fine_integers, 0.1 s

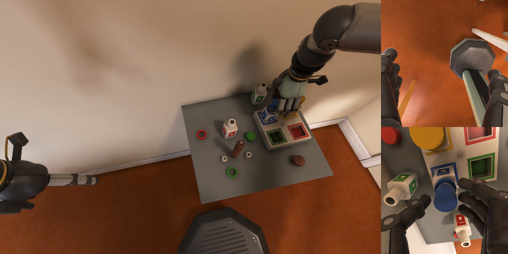R 569 -277 144, 1 1 -100, -99 14 0, 40, tips 0 -29 145, 23 28 146, 0 28 147, -23 28 146. L 411 380 278, 0 0 -100, 0 -100 0, 126, tips 0 76 145, 23 -74 147, 0 -74 147, -23 -74 147. Base. Camera 295 65 707, 41 -4 -91, -22 -97 -6
56859,-27668,14411,-20555,23635,26,3997,0,-2949,14506,2303,2765,14629,0,2818,14657,-2303,2771,14639,41121,38006,27764,31405,-2,-27,12610,0,7574,14486,2303,-7409,14653,0,-7409,14653,-2303,-7409,14653,0,0,0

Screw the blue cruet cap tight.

56904,-27587,14445,-24541,19541,42,3562,0,-2599,14505,2303,2515,14629,0,2468,14657,-2303,2471,14639,41107,38004,27756,31404,-1,-32,12610,0,7574,14486,2303,-7410,14652,0,-7410,14652,-2303,-7410,14652,1,-9,0
